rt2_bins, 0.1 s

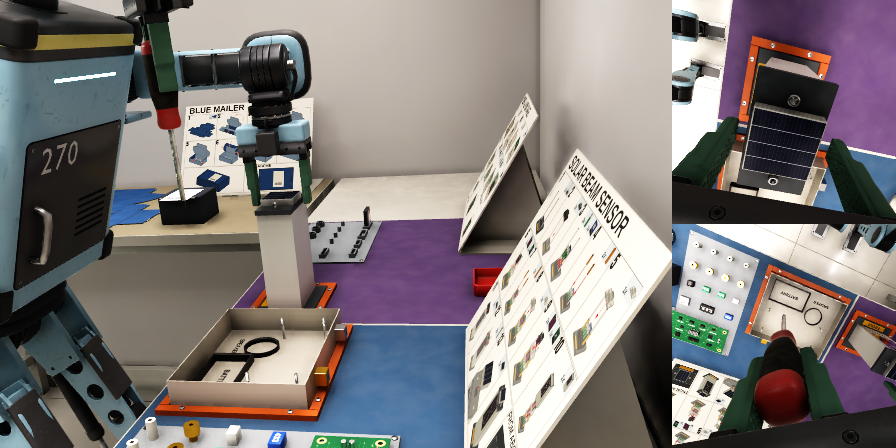R 384 -227 401, 2 1 -100, -57 82 0, 29. L 419 58 189, 1 1 -100, 100 0 1, 76. Base. Camera 723 -927 428, -21 94 -28, 98 19 -9

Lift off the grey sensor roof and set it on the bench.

0 128 128 128 128 128 128 254 128 128 126 128 128 128 80 128 128 128
